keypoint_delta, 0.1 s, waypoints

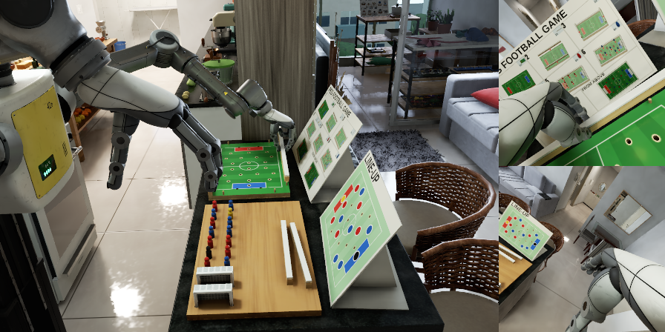R -121 247 471, 0 100 0, 100 0 0, 104, tips 9 -10 133, 25 112 135, 7 113 135, -11 113 131. L 93 633 1388, 1 100 0, -100 1 -1, 9, tips 16 -36 135, 25 -61 135, 7 -61 135, -11 -43 71. Base. Camera 730, -2 45 89, 100 5 0

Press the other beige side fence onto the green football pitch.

R500500500 L503529517508500502490500501t504481494i498510496m499509496r500500499 B500499500
